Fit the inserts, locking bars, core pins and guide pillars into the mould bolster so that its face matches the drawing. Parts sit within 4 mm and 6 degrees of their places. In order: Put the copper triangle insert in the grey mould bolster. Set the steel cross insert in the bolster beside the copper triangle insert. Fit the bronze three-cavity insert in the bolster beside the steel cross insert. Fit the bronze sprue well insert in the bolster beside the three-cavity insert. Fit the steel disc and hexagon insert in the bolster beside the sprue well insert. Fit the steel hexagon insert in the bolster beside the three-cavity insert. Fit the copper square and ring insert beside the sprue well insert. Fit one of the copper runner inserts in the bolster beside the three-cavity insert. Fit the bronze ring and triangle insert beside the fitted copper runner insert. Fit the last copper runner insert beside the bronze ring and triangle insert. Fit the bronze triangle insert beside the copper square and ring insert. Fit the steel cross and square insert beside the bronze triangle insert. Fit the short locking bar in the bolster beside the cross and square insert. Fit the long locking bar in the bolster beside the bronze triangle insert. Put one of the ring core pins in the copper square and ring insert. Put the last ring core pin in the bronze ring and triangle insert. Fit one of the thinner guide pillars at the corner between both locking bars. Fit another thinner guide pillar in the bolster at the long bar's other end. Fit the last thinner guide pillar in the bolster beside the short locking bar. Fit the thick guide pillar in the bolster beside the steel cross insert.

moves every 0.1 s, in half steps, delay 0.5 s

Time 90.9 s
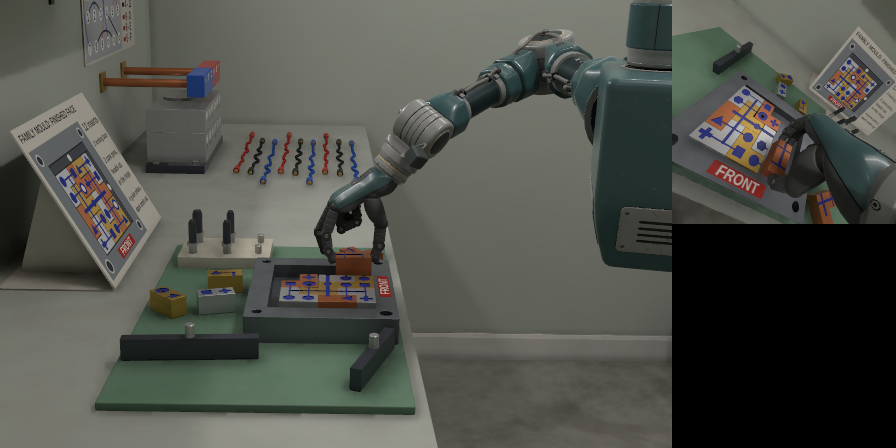C517 R508617578501600496400501501050t515514624i523578625m506578625r490543556l478542551e593546633

R504498495
hold
hold
hold
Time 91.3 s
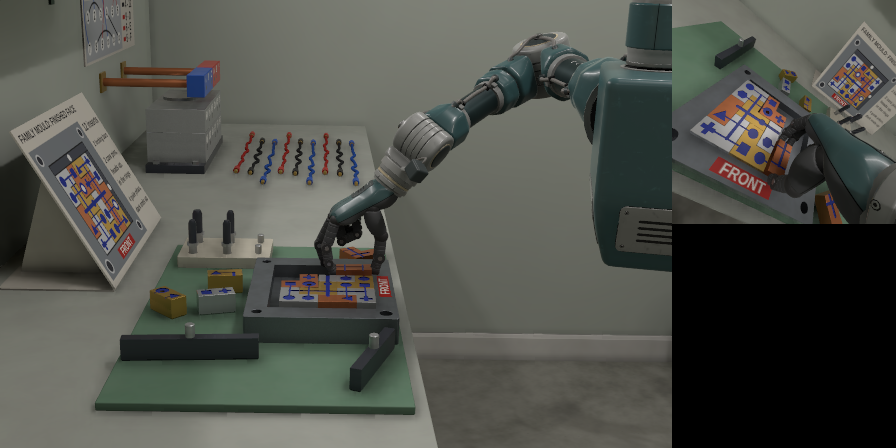C517 R508621578501600496400501501050t515514624i523578625m506578625r490543556l478542551e591547633

hold
R501500496t501515498i500492499m500492499
R501500498t500499500i500499500m500499500
R501498498i500501500m500501500
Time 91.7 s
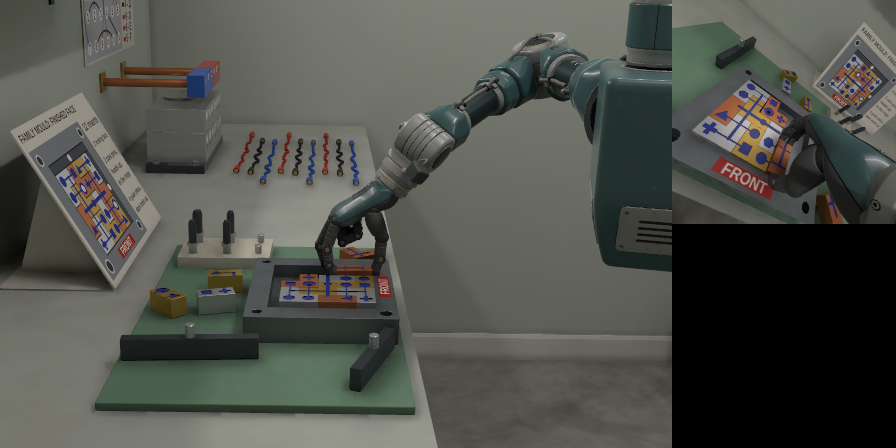C517 R508621577501600496400501501050t515514624i523578625m506578625r490543556l478542551e591547633

R503498497t500499500i500502500m500502500
R512504495504500501500t500499500i500503500m500502500
R516510494508500502500t500498500i500503500m500503500
R514510495508500500500t500496500i500505500m500504500r500499504l500498503
Rt500498500i501503500m500502499l500499503
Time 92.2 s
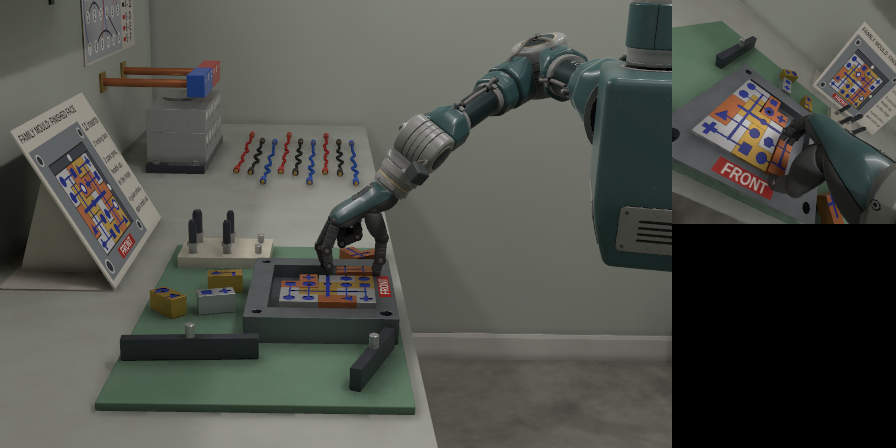C517 R508621577501600496400501501053t515511624i523579625m506579626r490543556l478542551e591547633

R501504498m500501499r500498507l501498506
R494502500500500500500t501498500l500500504
Ri501500500r500500503
R496502499i501500500m500498500r500500502l500500502
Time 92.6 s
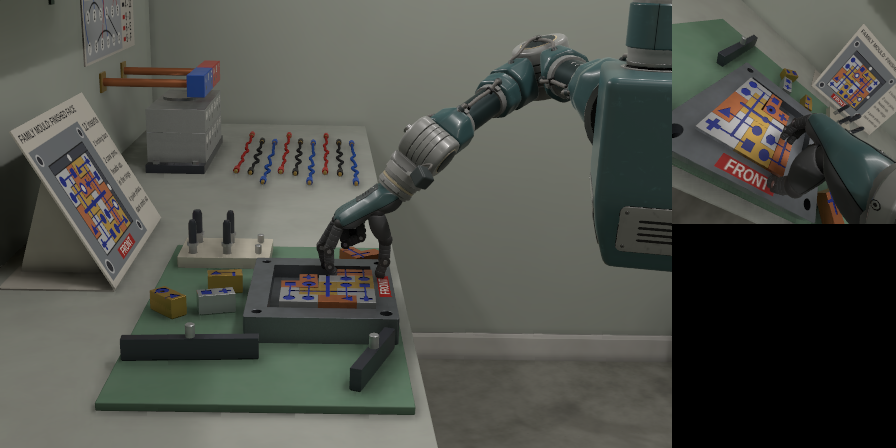C517 R510622577499600500400499501060t515510624i523585625m506585626r490543556l478542551e591548633

Rt500502500r500500502
Ri501500500
Ri501500500r500500502l501500501
Rt500503500r500499501
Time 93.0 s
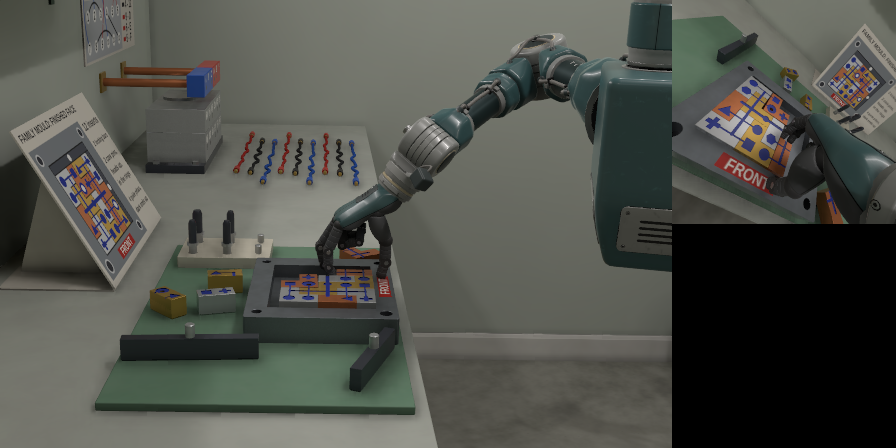C517 R509622577500600500400500501063t515508624i523586625m506586625r490541563l478540557e590547633

Rt499504500i500499500
Rl500499501
R501498498t499500501i500504500m500504501
R499480498t500494501i501509500m500508501
R489462495502504501500t500492500i501511499
R456460488502514501500i500509499
R420472480500526500500t500498499i499500500e406472478
R396486478500532500500e381474465
